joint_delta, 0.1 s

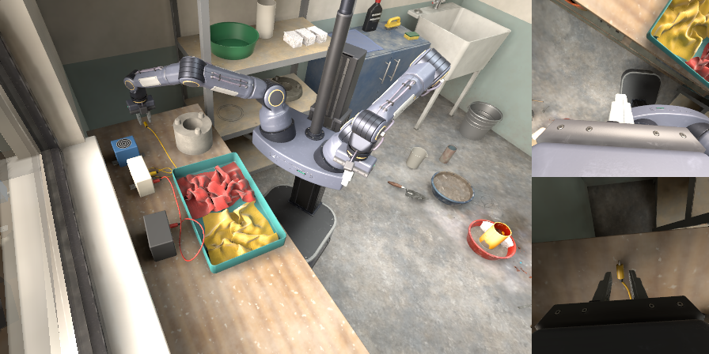R joints 29 56 -61 61 40 63 38, 354 -688 33, -4 -6 -100, -90 43 1, 30. L joints -12 -5 -7 108 -21 80 9, 336 272 287, 0 0 -100, 0 -100 0, 0. Torso joints 521. Base. Camera 1069 400 1042, -58 -33 -75, -57 82 8

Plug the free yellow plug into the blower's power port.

R504512503501510490496500 L500500500501500499500500 B500500500
